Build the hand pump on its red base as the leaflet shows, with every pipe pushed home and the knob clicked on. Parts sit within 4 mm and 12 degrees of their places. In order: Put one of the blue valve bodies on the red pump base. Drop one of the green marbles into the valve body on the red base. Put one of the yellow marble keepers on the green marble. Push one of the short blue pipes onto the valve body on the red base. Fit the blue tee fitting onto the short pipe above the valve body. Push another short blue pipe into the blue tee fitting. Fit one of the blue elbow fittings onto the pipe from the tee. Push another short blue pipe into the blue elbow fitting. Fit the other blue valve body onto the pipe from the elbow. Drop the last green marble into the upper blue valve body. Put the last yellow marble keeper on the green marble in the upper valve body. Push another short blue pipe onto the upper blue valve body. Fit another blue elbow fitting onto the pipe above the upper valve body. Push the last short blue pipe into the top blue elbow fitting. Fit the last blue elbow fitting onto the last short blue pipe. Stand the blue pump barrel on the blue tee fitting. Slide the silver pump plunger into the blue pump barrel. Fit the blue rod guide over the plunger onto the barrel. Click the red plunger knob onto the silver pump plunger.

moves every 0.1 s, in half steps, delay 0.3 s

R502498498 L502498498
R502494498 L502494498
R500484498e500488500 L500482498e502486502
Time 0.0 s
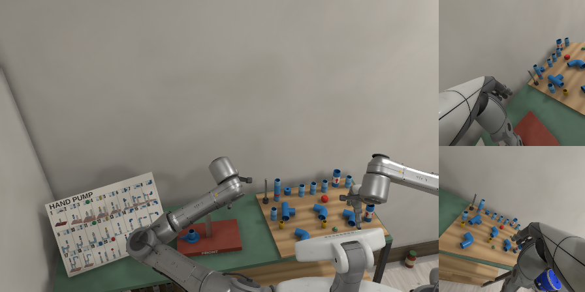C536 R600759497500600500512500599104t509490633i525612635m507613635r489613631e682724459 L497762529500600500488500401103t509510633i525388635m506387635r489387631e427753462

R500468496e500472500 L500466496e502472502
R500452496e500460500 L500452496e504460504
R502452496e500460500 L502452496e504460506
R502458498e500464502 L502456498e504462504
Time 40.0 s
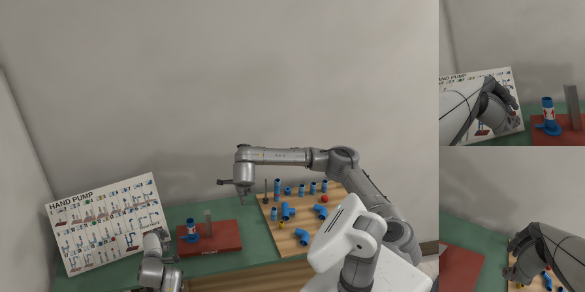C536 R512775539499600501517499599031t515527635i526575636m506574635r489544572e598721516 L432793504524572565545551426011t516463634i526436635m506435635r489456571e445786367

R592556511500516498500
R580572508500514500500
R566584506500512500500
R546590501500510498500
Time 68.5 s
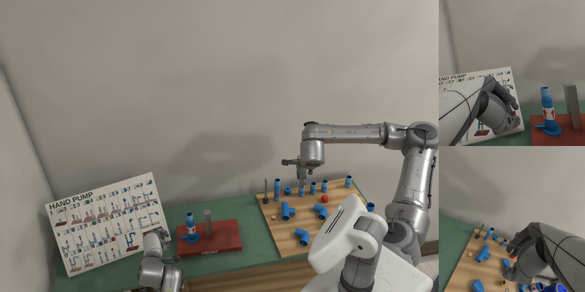C536 R567752535500600501514500599030t515527634i526574636m507574636r489543571e650691500 L432793504524572565545551426012t516463634i526436635m506435635r489456571e445786368

R546486497
R524492499
R510494498
R502496498
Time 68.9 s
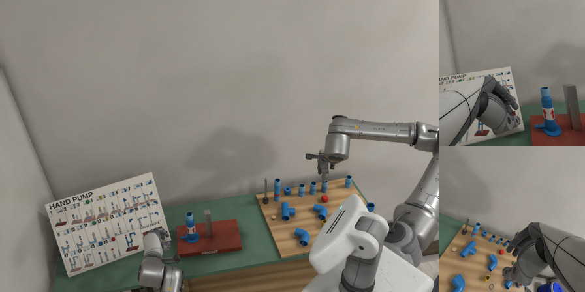C536 R583748536500600500514500599030t515527634i526574636m507574636r489543571e664686488 L432793504524573565545551426012t516463634i526436635m506435635r489456571e445786368

hold
hold
hold
hold
R496498496500498500500
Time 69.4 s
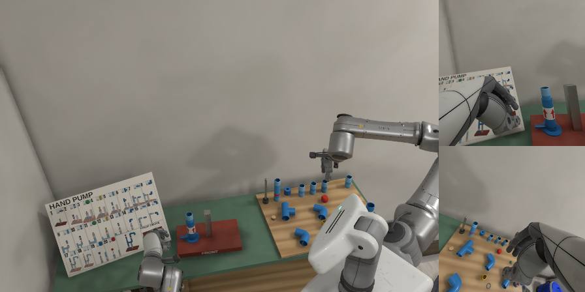C536 R584748536500600500514500599030t515527634i526574636m507574636r489543571e665686487 L432793504524573565545551426012t516463634i526436635m506435635r489456571e445786368

hold
hold
R498498496
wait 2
R500498496498502500500
R498502490496502502500
R495508480490502506500
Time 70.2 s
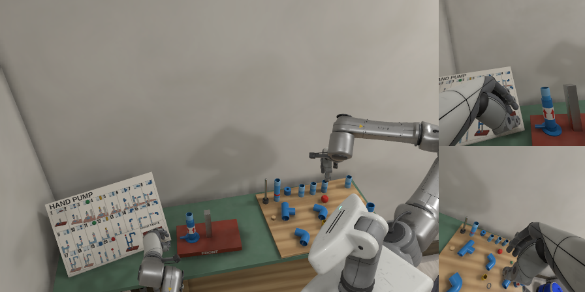C536 R584748536500600500513500599030t515527634i526574636m507574636r489543571e665686487 L432793504524573565545551426012t516463634i526436635m506435635r489456571e445786368

R491514468484504510500
R487518458478508513500
R483520450472512517500
R480520441465514521500e500496500
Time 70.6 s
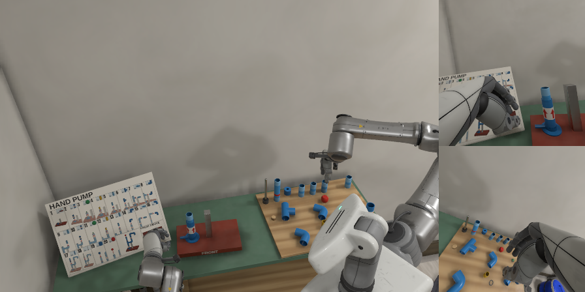C536 R583749533497600495515506599030t515527634i526574636m507574636r489543571e665686487 L432793504524573565545551426012t516463634i526436635m506435635r489456571e445786368

R476516431459518525500
R470510425455524529500
R466502423449530531500
R460492427443536532500
